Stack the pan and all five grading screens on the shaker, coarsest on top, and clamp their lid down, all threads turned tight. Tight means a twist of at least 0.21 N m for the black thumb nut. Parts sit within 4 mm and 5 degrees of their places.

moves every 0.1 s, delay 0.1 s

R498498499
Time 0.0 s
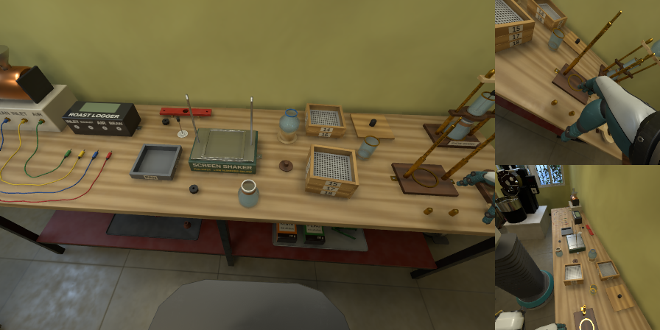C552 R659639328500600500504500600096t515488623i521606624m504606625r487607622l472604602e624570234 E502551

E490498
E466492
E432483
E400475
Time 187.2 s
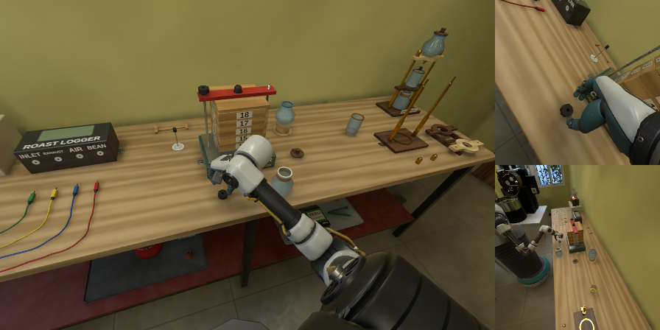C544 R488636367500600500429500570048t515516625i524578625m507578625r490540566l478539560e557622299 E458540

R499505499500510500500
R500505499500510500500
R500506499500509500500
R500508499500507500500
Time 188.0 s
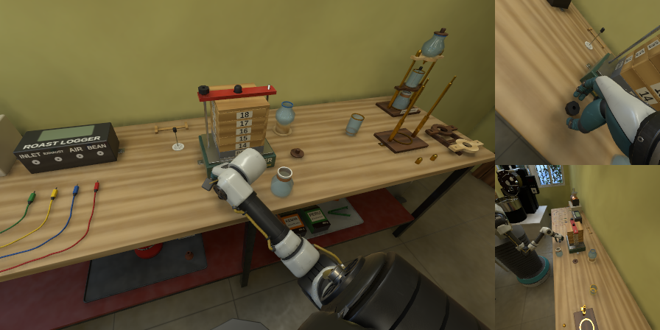C544 R488644367500600500444500583048t515516625i524578625m507578625r490540566l478539560e550628292 E458540

hold
hold
R499498499
Rt500506500i500495500m500495500
hold
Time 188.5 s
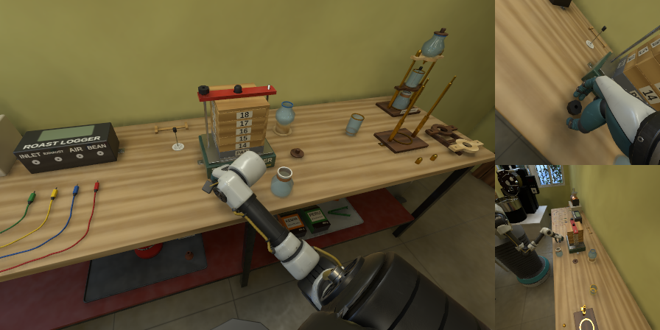C544 R488646367500600500444500583048t515516625i524578625m507578625r490540566l478539560e550628291 E458540

Rt500506500i500495500m500495500
Rt500505500i500495500m500495500
Rt500505500i500495500m500495500
Rt500505500i500495500m500495500
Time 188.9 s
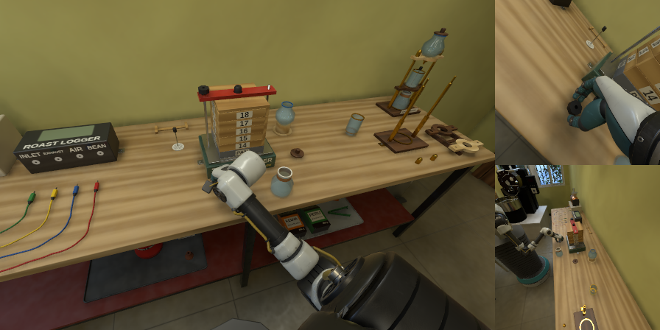C544 R488646367500600500444500583035t515522625i523572625m507572625r490540566l478539560e550628291 E458540

Rt500505500i500495500m500495500
Rt500505500i500495500m500495500
Rt500501500i500497500m499500500
Rt500507498i500498499m500498499r500500499
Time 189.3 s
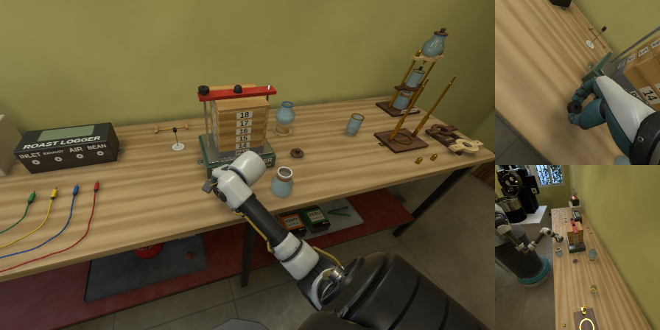C544 R488645367500600500444500583026t515526625i524567626m507567626r490540566l478539560e550628291 E458540

Rt501513496i499496498m500496498r500500497l500500497
Rt501517495i499494498m500493497l501500497
R500497499t501515496i499493498r500500497
R500492499i499492498m500492497r500500497l501501498
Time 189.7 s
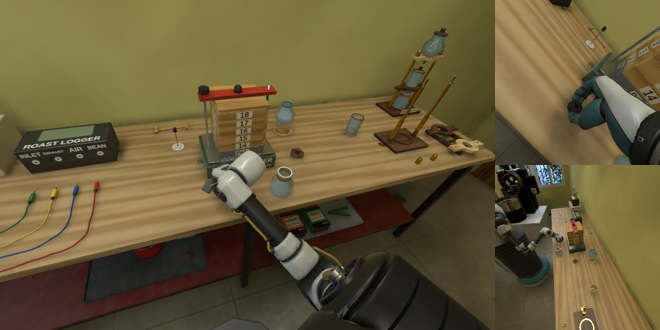C544 R488646367500600500444500583024t515528624i524567625m506568625r490540564l478539557e550628291 E458540

R500486499l501500498
R499483499r500500497l500500498
R499484499r500500497l500500498
R500489499
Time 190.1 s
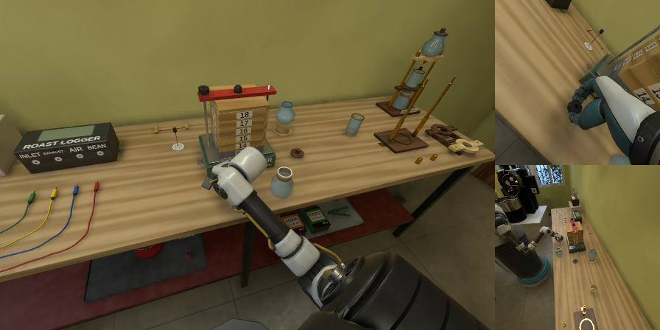C544 R488642367500600500444500583024t515528624i524567625m507567625r490540561l479540555e550627293 E458540

Rr500501497l500501498
hold
hold
R501491501r500501499l500501498
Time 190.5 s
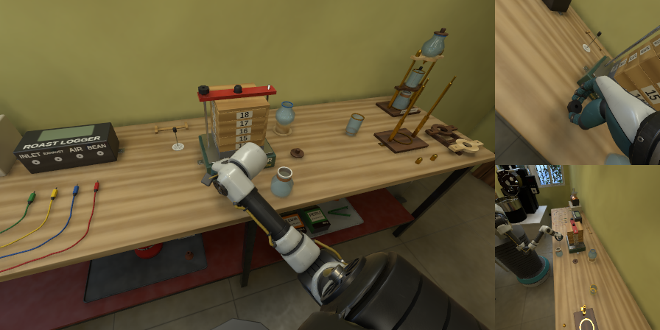C544 R488639367500600500444500583024t515528624i524567625m507567625r490541558l479541553e550627294 E458540

R502483503
R504472505
R506464507500501500500r499501499
R509455509500503500500
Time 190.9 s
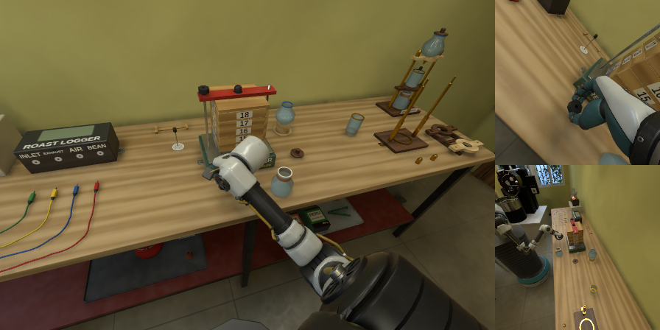C544 R489633368500600500444500583024t515528624i524567625m507567625r490542557l478541551e552624298 E458540

R510451511500504500500
R511448512500504500500
R512447512500504500500
R513449513500505500500
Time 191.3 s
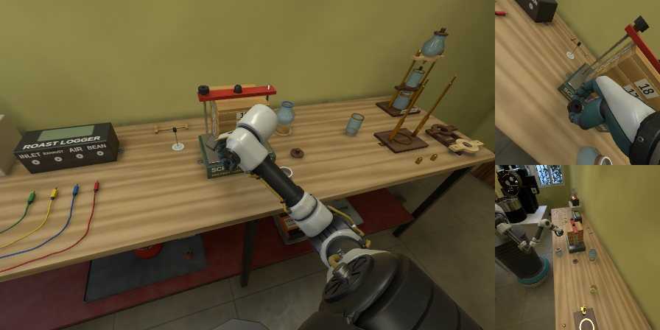C544 R493614373500600500448500585024t515528624i524567625m507567625r490543556l478542551e557613311 E458540

R514450514500505500500
R517451515500506500500
R521452517501507500500
R526458519501509500500
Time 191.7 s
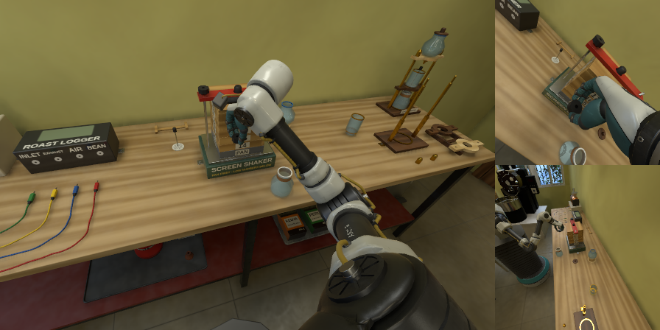C544 R500594379500600500455500589024t515528624i524567625m507567625r490543556l478542551e560599322 E458540

R530463523500510500500
R532470527500511500500
R532475533500511500500
R527479539501511499500
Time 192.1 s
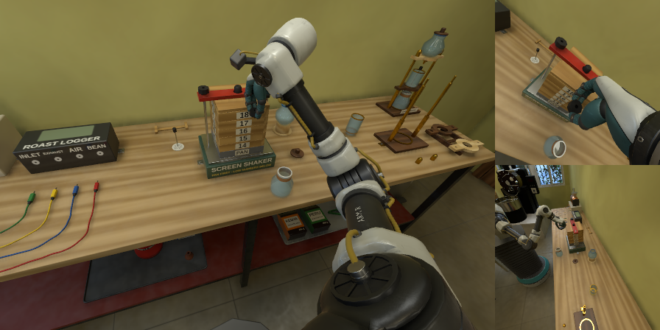C544 R510580388500600500466500594024t515528624i524567625m507567625r490543556l478542551e563587328 E458540

R521481544501510499500
R512482546501509499500
R507482546501508499500
R502484540501506499500
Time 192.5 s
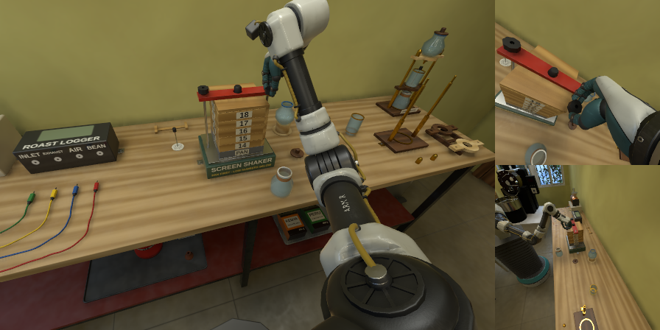C544 R522571407499600500482500598024t515528624i524567625m507567625r490543556l478542551e546582335 E458540

R500487534501505499500
R498491525
R498495515
R498498507
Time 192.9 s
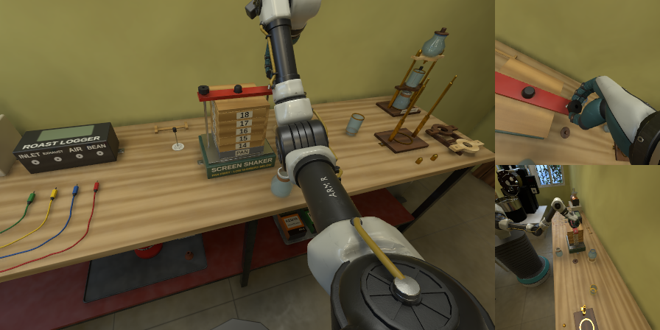C544 R523566422499600499489501599024t515528624i524567625m507567625r490543556l478542551e531570339 E458540

R499498503
hold
R499498499
hold
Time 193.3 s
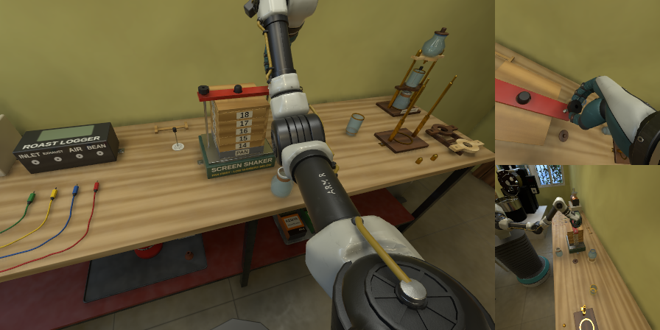C544 R522566425500600500489500599024t515528624i524567625m507567625r490543556l478542551e529568339 E458540

hold
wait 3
R500498497
hold
Rt502514496
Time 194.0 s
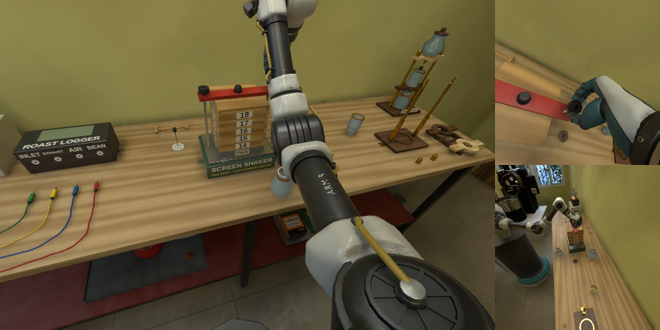C544 R522566425500600500489500599024t515528624i524567625m507567625r490543556l478542551e528568339 E458540

R501497498
hold
R500498498
R500503498
